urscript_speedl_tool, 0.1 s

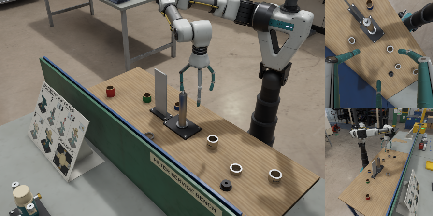R 142 835 1206, 0 100 1, 86 0 -50, 133, tips 0 -72 200, 63 37 200, -63 36 200. Base. Camera 1968, -1 60 80, 100 1 0

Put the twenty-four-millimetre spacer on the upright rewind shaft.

speedl(in_tool([-0.046, 0.157, 0.166, 0.00, -0.01, -0.26]), a=5)
rq_move(89)
set_thumb([0.000, 0.035, 0.000])
set_index([-0.025, -0.021, 0.000])
set_middle([0.030, -0.016, 0.000])
set_base([0.000, 0.000, 0.00])
